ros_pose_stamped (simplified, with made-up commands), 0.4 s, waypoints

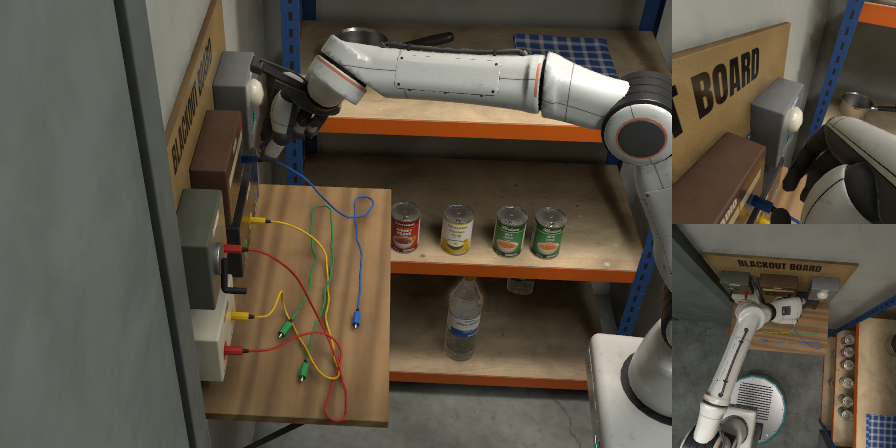R 774 -195 278, 42 9 -90, 15 -99 -3, 11, tips 24 44 154, 25 90 157, 9 62 103, -14 58 88, -31 56 80. Base. Camera 492 1005 1160, 10 -75 -65, -99 -14 1
pose: {position: {x: 0.7740, y: -0.1946, z: 0.2784}, orientation: {x: -0.972, y: -0.069, z: -0.220, w: 0.032}}
gripper: {position: 0.0105}
thumb: {thumb_x: 0.0241, thumb_y: 0.0440, thumb_z: 0.1544}
index: {index_x: 0.0247, index_y: 0.0900, index_z: 0.1566}
middle: {middle_x: 0.0087, middle_y: 0.0616, middle_z: 0.1030}
ring: {ring_x: -0.0141, ring_y: 0.0584, ring_z: 0.0880}
little: {little_x: -0.0308, little_y: 0.0562, little_z: 0.0800}
base: {forward: 0.0000, left: 0.0000, turn_left: 0.000}

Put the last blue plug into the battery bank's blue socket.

pose: {position: {x: 0.7294, y: -0.1852, z: 0.2811}, orientation: {x: -0.963, y: -0.175, z: -0.181, w: 0.097}}
gripper: {position: 0.0100}
thumb: {thumb_x: 0.0242, thumb_y: 0.0441, thumb_z: 0.1545}
index: {index_x: 0.0247, index_y: 0.0898, index_z: 0.1565}
middle: {middle_x: 0.0084, middle_y: 0.0615, middle_z: 0.1050}
ring: {ring_x: -0.0141, ring_y: 0.0583, ring_z: 0.0922}
little: {little_x: -0.0304, little_y: 0.0560, little_z: 0.0845}
